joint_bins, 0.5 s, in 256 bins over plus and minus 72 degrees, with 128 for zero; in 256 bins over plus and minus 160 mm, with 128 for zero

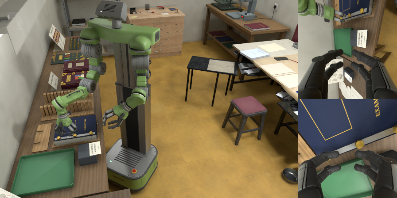R joints -7 -14 69 51 48 -130 -54, 513 -141 82, 5 2 -100, -31 95 0, 34, tips 18 -25 131, 18 25 131, -18 24 130, -18 -24 131. L joints 26 -36 81 84 102 -137 -1, 472 185 278, 46 -59 -67, -41 52 -75, 20, tips 18 18 147, 18 -18 146, -18 -18 146, -18 18 147. Torso joints 757. Base. Camera 1285 895 1208, -72 -38 -58, -46 89 -1

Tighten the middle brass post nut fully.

123 126 120 142 140 116 42 69 128 128 128 128 128 128 128 128 128 128 128 128 128 128 128 128 128 128 128 40 128 128 128 128 128 128 128 128 128 128 128 128 128 128 128 128
